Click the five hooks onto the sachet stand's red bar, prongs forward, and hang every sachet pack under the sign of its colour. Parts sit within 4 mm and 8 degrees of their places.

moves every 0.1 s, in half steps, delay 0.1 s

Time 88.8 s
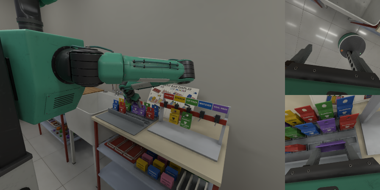C516 R502590477534582546581500441062e552514402 L318530514500600500592500461110e253510456

R575498411e529494366
R580498415e519496359
R587500419e508498353
R592500422e499496351
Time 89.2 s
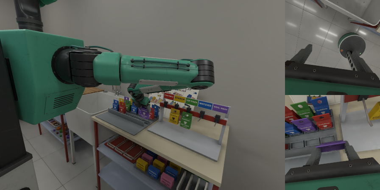C516 R518590459534582546580500440062e559513374 L318530514500600500592500461110e253510456

R594500427
R595498430
R597498431500502500500
R597498431
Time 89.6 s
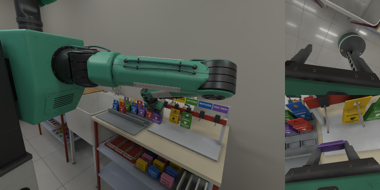C516 R538590444534582546580500440062e556513343 L318530514500600500592500461110e253510456

R594500432
R597500431
R594498432e454508415
R594498432
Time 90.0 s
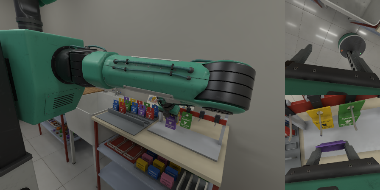C516 R555590431535582545580500440062e548514319 L318530514500600500592500461110e253510457

R594498432
R595498430
R594498432
R596498432501502498500e477496470
